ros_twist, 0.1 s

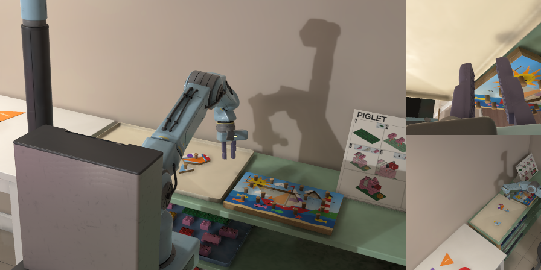R 707 5 68, -19 -17 -97, 67 -75 0, 22. Base. Camera -910 -489 859, 87 31 -39, 37 -93 7

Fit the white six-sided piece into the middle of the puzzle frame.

twist: {linear: {x: 0.055, y: 0.210, z: 0.002}, angular: {x: 0.32, y: -0.29, z: 0.35}}
gripper: {position: 0.022}
cmd_vel: {linear: {x: 0.000, y: 0.000}, angular: {z: 0.00}}
